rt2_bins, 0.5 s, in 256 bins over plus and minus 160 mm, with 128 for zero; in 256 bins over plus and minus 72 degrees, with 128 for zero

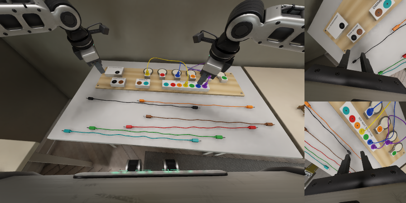R 427 -213 179, 20 -2 -98, 82 -54 18, 32. L 506 228 178, 23 1 -97, -86 -46 -21, 32. Base. Head -1 55. Camera 112 -1 466, 57 -1 -82, -1 -100 0

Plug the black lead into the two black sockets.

0 112 124 104 89 156 144 182 109 167 103 171 152 108 181 128 128 128 128 128
